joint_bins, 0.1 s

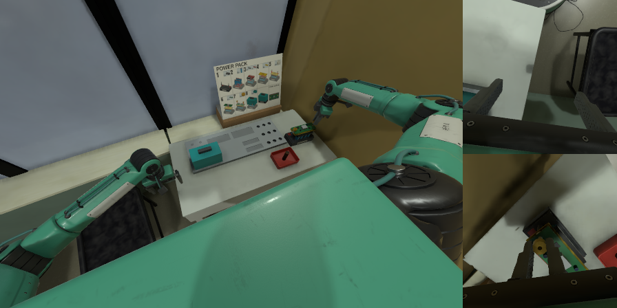R joints 49 76 -67 67 88 -71 -66, 505 -722 874, 0 0 -100, -81 58 0, 19. L joints 43 34 -68 110 52 -96 67, 473 122 845, 0 0 -100, 0 100 0, 110. Torso joints 716. Base. Camera 119 -31 1494, 50 -23 -83, -41 -91 0

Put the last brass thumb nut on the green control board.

127 127 128 127 128 130 128 0 128 128 128 128 128 128 128 255 128 128 128 128
